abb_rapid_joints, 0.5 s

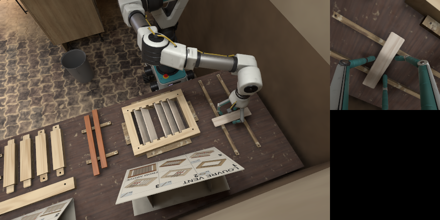R joints 111 2 -103 71 103 -81 -113, 697 101 25, 0 0 -100, -100 0 0, 70, tips 0 -41 200, 36 21 200, -36 21 199. Torso joints 190. Base. Camera 1004 -291 930, -44 10 -89, 32 95 -5
MoveAbsJ [111.5,1.9,-103.3,71.2,102.7,-81.0,-112.6], vmax, fine, tool0;
g_MoveTo 69.5;
Set_thumb [0.0,-41.2,199.8];
Set_index [35.5,20.5,199.8];
Set_middle [-35.6,20.9,199.3];
Set_torso [189.5];
Set_base [0.0,0.0,0.0];

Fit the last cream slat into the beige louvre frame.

MoveAbsJ [110.8,1.9,-103.5,71.2,102.2,-80.6,-112.5], vmax, fine, tool0;
g_MoveTo 68.0;
Set_thumb [0.0,-38.7,199.8];
Set_index [33.0,19.0,199.9];
Set_middle [-33.8,19.4,199.3];
Set_torso [191.0];
Set_base [0.0,-0.2,0.0];
